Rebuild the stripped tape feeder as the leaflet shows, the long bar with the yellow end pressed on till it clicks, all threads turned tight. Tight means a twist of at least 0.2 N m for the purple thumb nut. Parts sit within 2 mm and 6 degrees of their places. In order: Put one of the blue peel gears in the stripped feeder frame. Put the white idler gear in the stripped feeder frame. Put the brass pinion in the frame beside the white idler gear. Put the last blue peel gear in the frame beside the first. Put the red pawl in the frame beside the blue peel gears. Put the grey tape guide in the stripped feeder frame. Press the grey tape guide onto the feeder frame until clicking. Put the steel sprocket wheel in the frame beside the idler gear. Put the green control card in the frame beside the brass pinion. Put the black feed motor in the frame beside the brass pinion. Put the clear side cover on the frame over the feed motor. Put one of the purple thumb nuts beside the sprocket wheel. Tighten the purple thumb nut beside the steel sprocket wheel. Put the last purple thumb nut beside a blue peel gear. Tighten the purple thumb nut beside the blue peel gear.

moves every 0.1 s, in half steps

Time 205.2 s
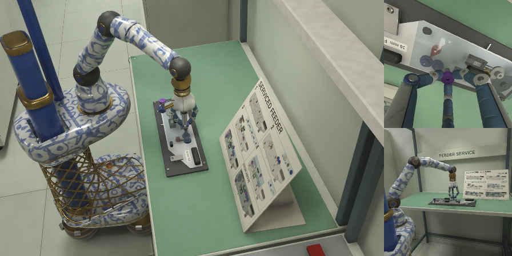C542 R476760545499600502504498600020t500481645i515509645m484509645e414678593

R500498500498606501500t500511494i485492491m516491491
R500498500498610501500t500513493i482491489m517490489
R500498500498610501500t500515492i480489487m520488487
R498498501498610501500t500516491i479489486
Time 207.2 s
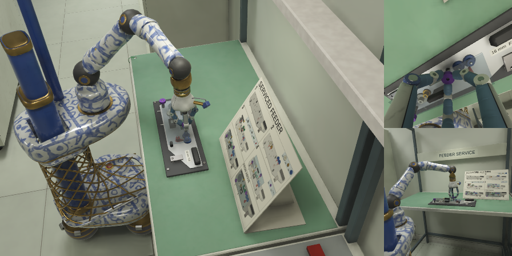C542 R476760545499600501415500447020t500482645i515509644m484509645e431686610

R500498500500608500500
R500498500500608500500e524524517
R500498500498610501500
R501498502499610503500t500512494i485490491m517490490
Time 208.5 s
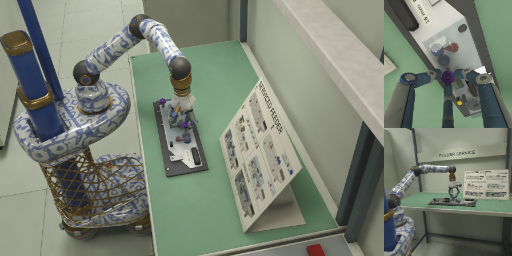C542 R476760545499600501432499574029t500477645i519512645m481511645e439694616

R499500498502412499500t500497501i503501501m497502501
R499500498502394499500i503501501e484482487
R500498500500392500500m498501501
R501498502500392500500
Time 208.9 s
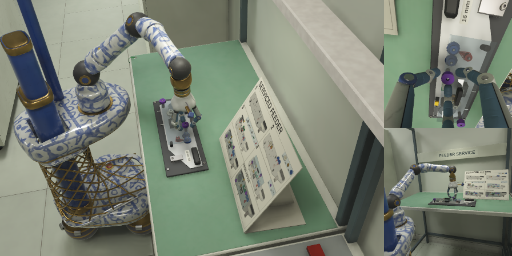C542 R476760545499600501401499510036t500474646i522513646m478513646e435691614

R499498498502392499500
R497500499502392499500
R500500500502392499500
R500500500502392499500
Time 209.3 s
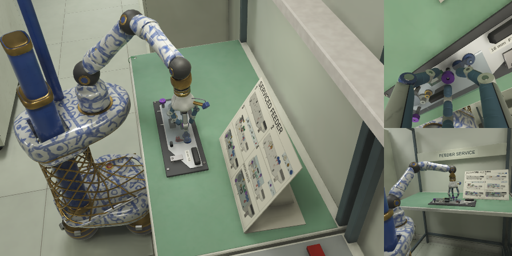C542 R476760545499600502425500434037t500474646i523513646m477513647e430686610

R500498500501392497500
R498500501502392499500
R500500500500392500500e486490487
R502500499502392499500
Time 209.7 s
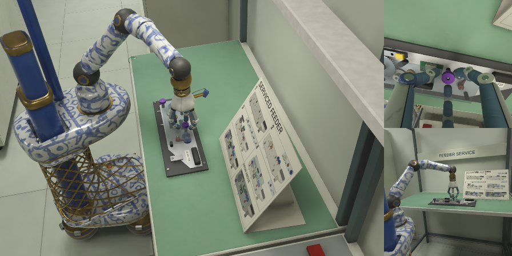C542 R476760545499600501497501400037t500474646i523513646m477513647e426683606

R501498502502390499500
R499498498502392499500
R500498500502392499500
R500500500502392499500
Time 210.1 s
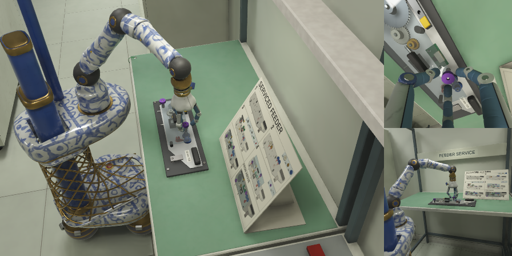C542 R476760545499600502571502429037t500474646i523513646m477513647e423680602

R500500500502390499500
R498500501502390499500
R500500500501392497500
R500498500501392497500
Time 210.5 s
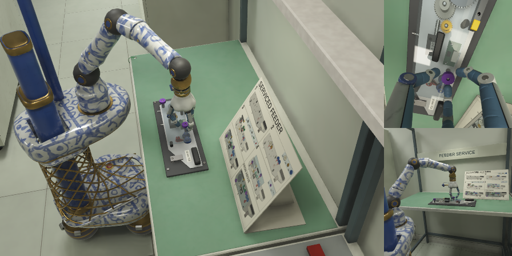C542 R476760545499600502600501494037t500474646i523513646m477513647e419679599

R500498500500392500500
R500500500500392500500
R500500500502390499500t500502501i498499501m502499500
R500500500502392499500t500502499i497498499m505497498
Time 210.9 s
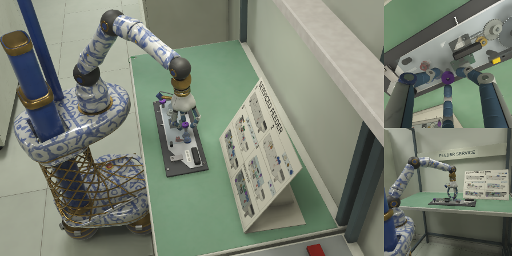C542 R476760545499600502572500569037t500474646i523513646m477513647e416678595

R500500500502392499500t500508497i489494496m512493495
R500500500500392500500t500504500i497498500m504498500
R500498500499400498500i498499501m502499501e494496495
R498498501501436497500t500501502i504502502m497503502
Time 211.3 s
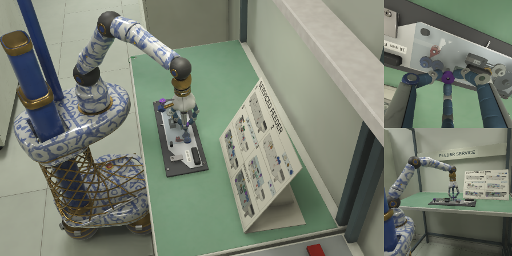C542 R477760545499600501500499600024t500479645i517510645m482509645e414678593

R498500501500484500500t500502499i496497498m504498498
R500500500500542500500t500511495i485491492m515491492
R500500500500586500500t500512495i483490492m517491492
R500498500498606501500t500509496i488494495m512492494
